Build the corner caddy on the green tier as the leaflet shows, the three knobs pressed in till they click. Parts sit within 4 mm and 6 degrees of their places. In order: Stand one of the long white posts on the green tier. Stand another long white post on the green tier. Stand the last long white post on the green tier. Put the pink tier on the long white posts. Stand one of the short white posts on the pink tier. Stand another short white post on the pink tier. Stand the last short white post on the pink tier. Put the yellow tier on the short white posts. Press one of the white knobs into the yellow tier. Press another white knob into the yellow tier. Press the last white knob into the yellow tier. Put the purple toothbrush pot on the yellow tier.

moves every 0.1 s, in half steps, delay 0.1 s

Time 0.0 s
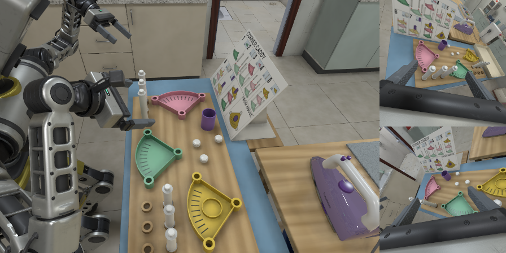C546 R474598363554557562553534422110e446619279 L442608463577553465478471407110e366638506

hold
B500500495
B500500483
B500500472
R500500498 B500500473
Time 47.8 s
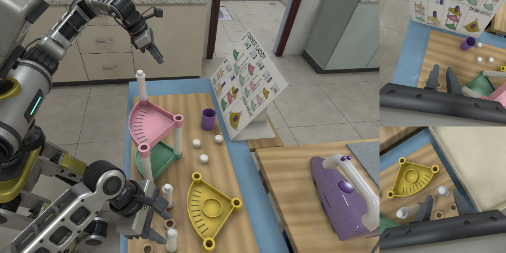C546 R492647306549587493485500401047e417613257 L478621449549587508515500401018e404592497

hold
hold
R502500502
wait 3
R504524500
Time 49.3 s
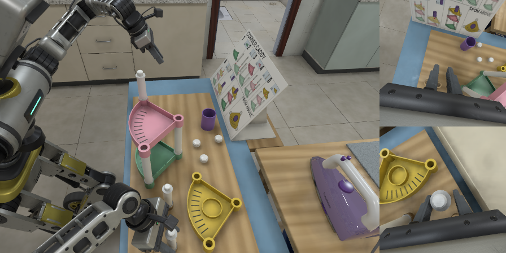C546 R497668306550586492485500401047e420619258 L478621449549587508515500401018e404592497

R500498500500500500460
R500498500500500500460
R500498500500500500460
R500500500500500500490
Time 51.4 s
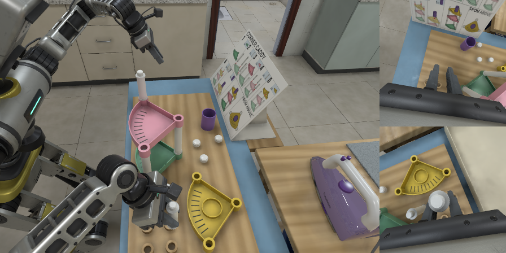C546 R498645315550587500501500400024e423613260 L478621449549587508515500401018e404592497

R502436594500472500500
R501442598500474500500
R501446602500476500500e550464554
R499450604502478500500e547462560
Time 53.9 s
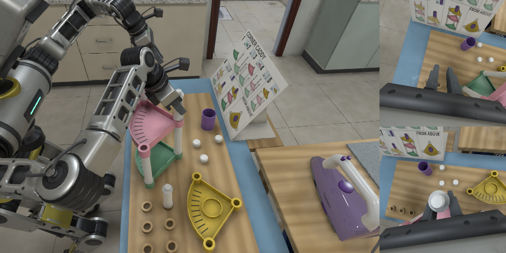C546 R498622385545586524548500412024e453596306 L478621449549587508515500401018e404592497

hold
R500500500498500500520
hold
R500500500500500500500
hold
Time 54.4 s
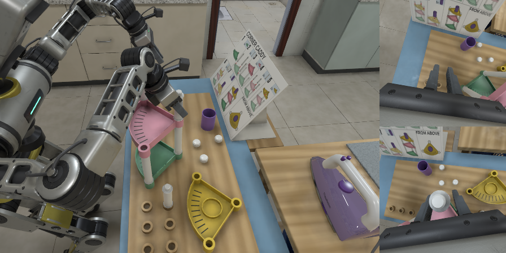C546 R498623385545586523548499412044e453596306 L478621449549587508515500401018e404592497

hold
hold
R486476493
R471448485
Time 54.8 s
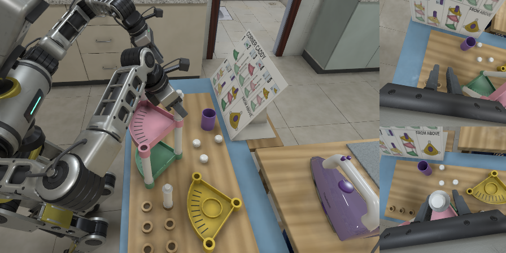C546 R498622385545586524548499412044e453597306 L478621449549587508515500401018e404592497

R459428478
R457428474
R467446470500502500500
R480470465
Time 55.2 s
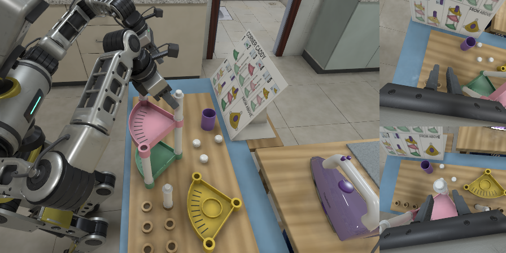C546 R491609380545586524548499412044e449590303 L478621449549587508515500401018e404592497

R492502456500502502500
R503526442498504502500e486514451
R509548426498506504500
R510560414500508504500
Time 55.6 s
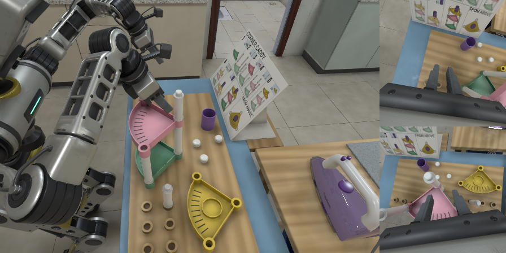C546 R488608371545586523546499411044e447591295 L478621449549587508515500401018e404592497

R510568410500508502500
R508570410498508502503
R504574416498508504500
R500578420500510504500
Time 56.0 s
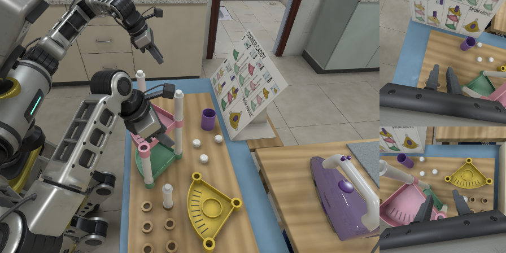C546 R490622352544587520541500409047e441600279 L478621449549587508515500401018e404592497

R493586432500512504500
R489590445498510504500
R488580465498508502500
R489562481500506502500e481516483
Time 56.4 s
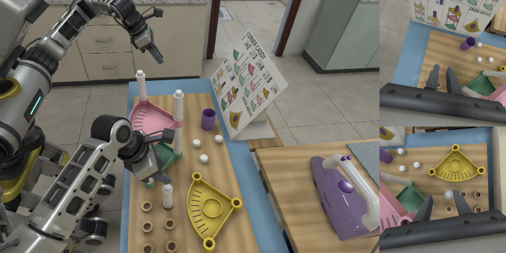C546 R489640338543589516534500406047e433610268 L478621449549587508515500401018e404592497

R492534494500504502500
R496510498
hold
R500500500
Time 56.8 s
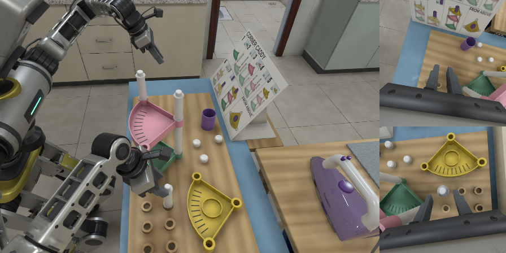C546 R488648335543589514531500405047e430612265 L478621449549587508515500401018e404592497

hold
hold
R506524502
R512552505
R516574505
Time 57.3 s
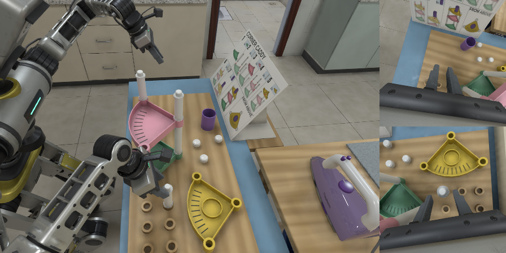C546 R488652336543589514531500405047e430613265 L478621449550587508515500401018e404592497

R518578505500500498500
R514570505
R510552502
R506528502
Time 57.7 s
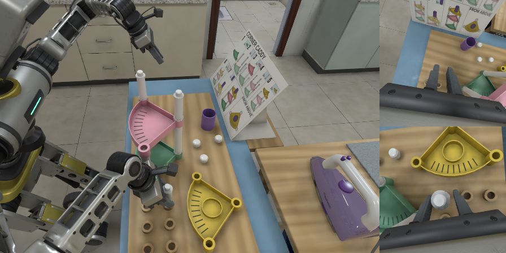C546 R492667337543589514531500405047e432619266 L478621449549587508515500401018e404592497

hold
hold
R500500500500500500460
R500500500500500500460
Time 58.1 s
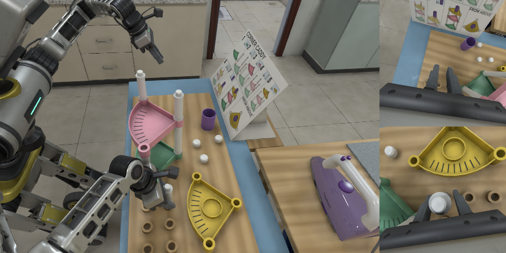C546 R492669337543589514531500405047e432621267 L478621449549587508515500401018e404592497

R500500500500500500462
hold
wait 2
R500472498
R500442498
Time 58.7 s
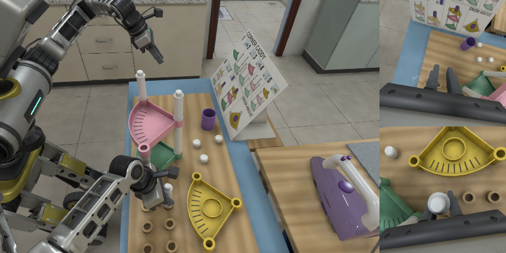C546 R492669337543589514531500405024e432621267 L478621449549587508515500401018e404592497

R504416492
R507404484e496460498
R507398482
R503396488
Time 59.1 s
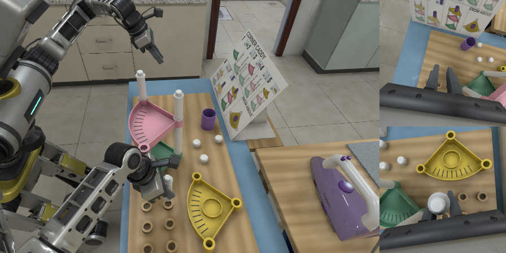C546 R493653335543589514531500405024e432615266 L478621449549587508515500401018e404592497

R496398502
R485400517
R474408533500498500500
R466420544
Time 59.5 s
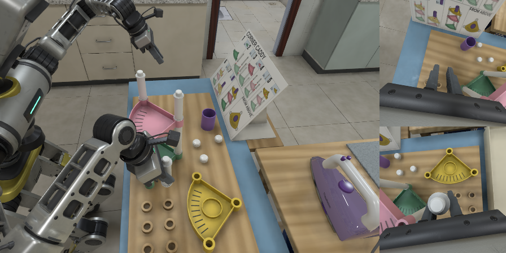C546 R492631335543589515531500405024e433607269 L478621449549587508515500401018e404592497

R455436556e518454535
R447452564e516454537
R447472560
R456490550
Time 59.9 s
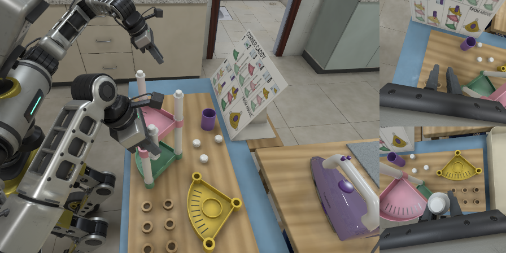C546 R483617346543589515532500405024e437597276 L478621449549587508515500401018e404592497

R472508535
R483520519
R494518508
hold
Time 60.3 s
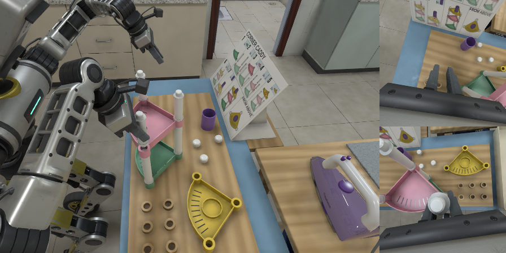C546 R476618354543589515532500405024e439595280 L478621449549587508515500401018e404592497

R500500500
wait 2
R500502500
R502506500
R502514500
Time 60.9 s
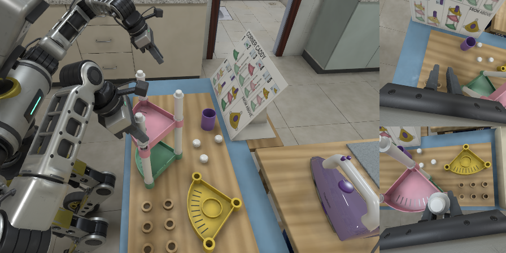C546 R475619355543589515532500405024e439595280 L478621449549587508515500401018e404592497

R500518500
R498522500
R500520500
R500512500
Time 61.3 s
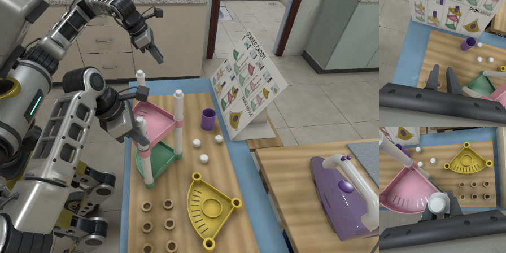C546 R475623355543589515532500405024e440597279 L478621449549587508515500401018e404592497

hold
hold
hold
R500502500498500500520
hold
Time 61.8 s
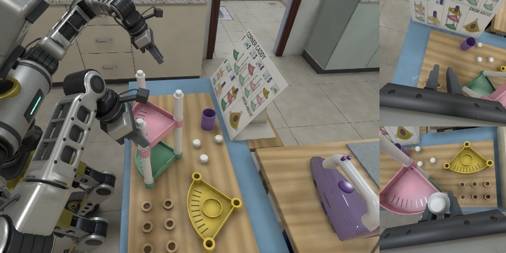C546 R475624355543589515532500405024e440598279 L478621449549587508515500401018e404592497

hold
hold
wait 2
R486474495
R470450489
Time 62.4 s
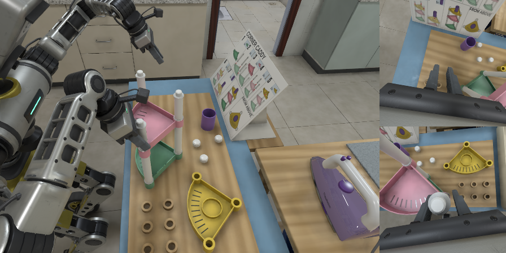C546 R475624355543589514532500405044e440597279 L478621449549587508515500401018e404592497

R459432484
R457430484
R469446483500496500500
R487470481500494500500
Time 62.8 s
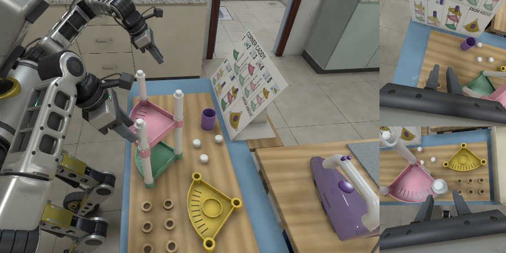C546 R468611352544589514532500405044e437592278 L478621449549587508515500401018e404592497

R509500478500492500500
R527524475500488500500
R549548470502484500500
R564562465502482500496
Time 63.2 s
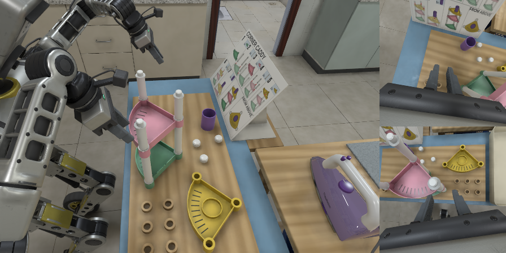C546 R469610347543589517538500407044e434594275 L478621449549587508515500401018e404592497

R572568461500480498500
R574568463500480498496e485546473
R576566463502480498500e487540479
R576566465502480498496e491534486
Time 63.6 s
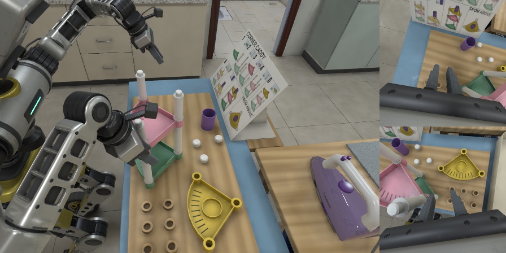C546 R483623340540588524551500414036e432605268 L478621449549587508515500401018e404592497

R578566466500480498500e500536494
R578564468500480498497e508530502
R577564470502480498500
R578564470502480498497
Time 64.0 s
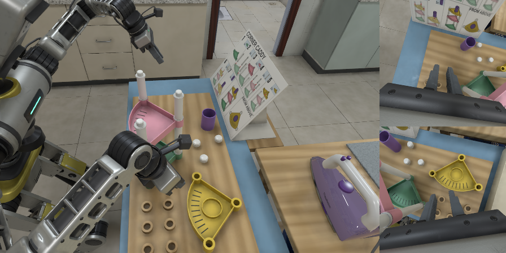C546 R500638332537588530563501422029e432612267 L478620449550587508515500401018e404592497

R579566470500480498500
R579566472500482496500
R579564474502484498500
R577560476502484498500
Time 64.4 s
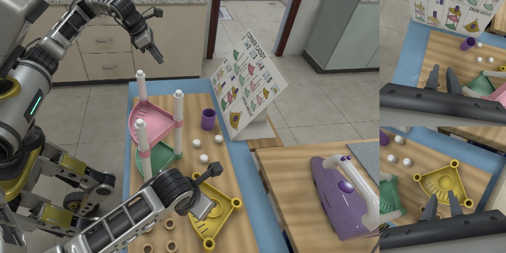C546 R516652326533587536574500432026e437618271 L478621449549587508515500401018e404592497

R563550481500486498500
R547538488500492498500
R526518495500496498500 L500500500
hold
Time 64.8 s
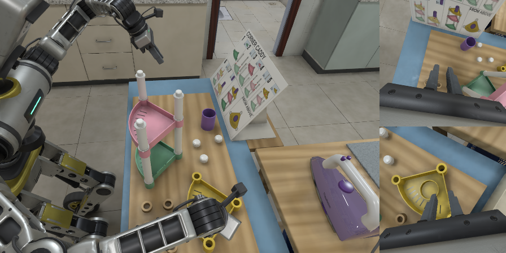C546 R530663321529587540580501440026e444623280 L478621449549587508515500401018e404592497

hold
hold
R500500500
hold
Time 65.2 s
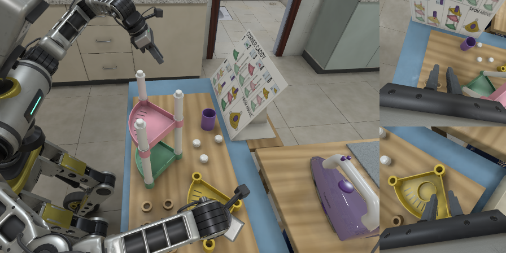C546 R531664321530587540580500440026e445623281 L478621449549587508515500401018e404592497

R500504502
R504526506
R510552510
R512562511
R508554510
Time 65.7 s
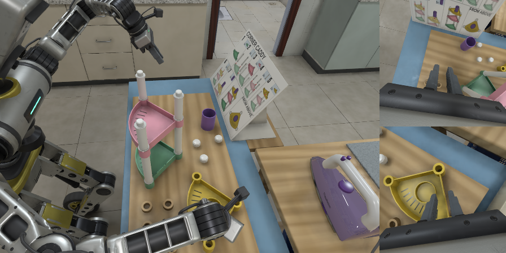C546 R532669322530587540580500440026e446625283 L478621449549587508515500401018e404592497

R504530506
R502510502
hold
R500500500500500500474
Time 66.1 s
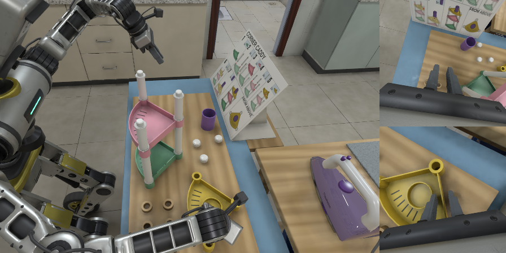C546 R533676323530587540580500440026e446628285 L478621449549587508515500401018e404592497

hold
hold
hold
hold
